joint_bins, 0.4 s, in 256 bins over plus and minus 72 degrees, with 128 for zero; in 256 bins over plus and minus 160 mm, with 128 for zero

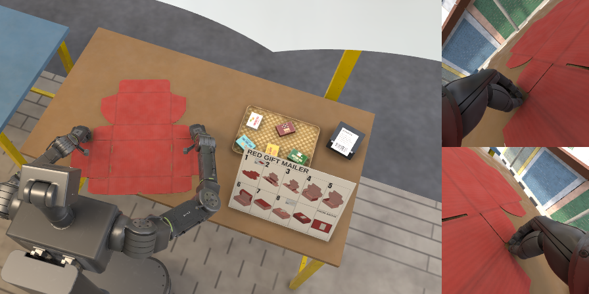R joints 47 31 -57 58 72 -32 -24, 654 -197 813, 15 9 -98, 83 53 17, 0, tips 12 35 104, 18 47 105, 4 47 105, -10 47 102, -24 49 92. L joints 7 35 -27 104 6 -55 41, 518 238 813, 17 1 -98, -98 -4 -17, 0, tips 12 -35 104, 18 -47 106, 3 -47 105, -10 -47 102, -23 -49 92. Torso joints 771. Base. Camera -225 -482 2533, 45 8 -89, 26 -96 4

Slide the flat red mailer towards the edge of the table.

127 129 128 130 127 128 130 15 129 126 128 128 128 128 128 128 128 128 128 128 128 128 128 127 128 128 129 127 127 128 13 128 129 128 128 128 128 128 128 128 128 128 128 128 128 128 128 128 128 128
